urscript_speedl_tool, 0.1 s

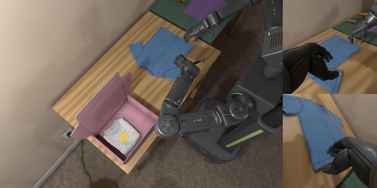R 277 1073 831, 0 100 0, -100 0 2, 35, tips 12 15 104, 18 63 106, 4 63 105, -10 64 102, -23 65 92. L 205 977 611, 35 89 29, 60 3 -80, 35, tips 13 -16 105, 18 -63 105, 4 -63 105, -10 -64 102, -23 -66 92. Base. Camera 1116, -4 92 40, 100 4 0

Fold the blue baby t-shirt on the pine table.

speedl(in_tool([0.000, 0.000, 0.000, 0.00, 0.00, 0.00]), a=5) # right
rq_move(143) # right
set_thumb([0.000, 0.000, 0.000]) # right
set_index([0.000, 0.000, 0.000]) # right
set_middle([0.000, 0.000, 0.000]) # right
set_ring([0.000, 0.000, 0.000]) # right
set_little([0.000, 0.000, 0.000]) # right
speedl(in_tool([-0.025, 0.014, 0.054, -0.08, -0.69, 0.07]), a=5) # left
rq_move(145) # left
set_thumb([0.000, 0.000, 0.000]) # left
set_index([0.000, 0.000, 0.000]) # left
set_middle([0.000, 0.000, 0.000]) # left
set_ring([0.000, 0.000, 0.000]) # left
set_little([0.000, 0.000, 0.000]) # left
set_base([0.000, 0.000, 0.00])
